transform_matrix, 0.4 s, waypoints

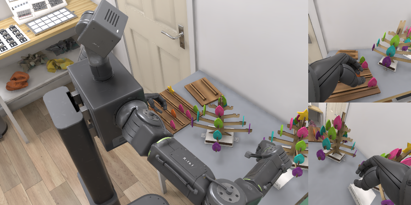R 448 -322 142, -10 27 -96, 78 62 10, 14, tips 10 28 104, 18 54 105, 4 54 105, -10 61 102, -23 63 92. L 297 136 104, 23 -66 -71, -97 -24 -9, 14, tips 10 -28 104, 17 -55 105, 3 -55 106, -11 -61 102, -23 -63 92. Base. Camera -123 -820 1139, 27 68 -69, 87 -48 -13
right matrix: -0.619 0.779 -0.096 0.448 0.737 0.619 0.273 -0.322 0.272 0.098 -0.957 0.142; gripper: 0.014; thumb: 0.010 0.028 0.104; index: 0.018 0.054 0.105; middle: 0.004 0.054 0.105; ring: -0.010 0.061 0.102; little: -0.023 0.063 0.092
left matrix: 0.110 -0.967 0.228 0.297 -0.710 -0.237 -0.664 0.136 0.696 -0.089 -0.713 0.104; gripper: 0.014; thumb: 0.010 -0.028 0.104; index: 0.017 -0.055 0.105; middle: 0.003 -0.055 0.106; ring: -0.011 -0.061 0.102; little: -0.023 -0.063 0.092
base: 0.000 0.000 0.000

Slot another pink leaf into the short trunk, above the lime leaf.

right matrix: -0.619 0.779 -0.096 0.448 0.737 0.619 0.272 -0.322 0.272 0.098 -0.957 0.142; thumb: 0.010 0.027 0.104; middle: 0.004 0.055 0.105
left matrix: 0.110 -0.967 0.228 0.312 -0.710 -0.237 -0.663 0.095 0.696 -0.089 -0.713 0.044; ring: -0.010 -0.062 0.102; little: -0.023 -0.064 0.092
